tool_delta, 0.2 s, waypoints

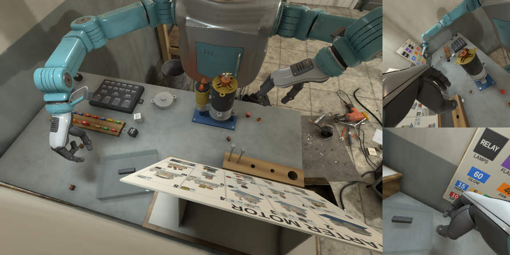R -349 525 235, 26 95 -16, -33 -7 -94, 13, tips 15 27 124, 15 67 126, 7 44 74. L 214 405 330, 0 100 0, 100 0 -2, 36, tips 15 -21 124, 24 -72 125, 6 -72 125. Base. Camera 668, -3 85 52, 100 4 0

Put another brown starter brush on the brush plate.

R459537520490502528499t500500500i500500500m500500500 L500500500500500500501t500500500i500500500m500500500 B500500500
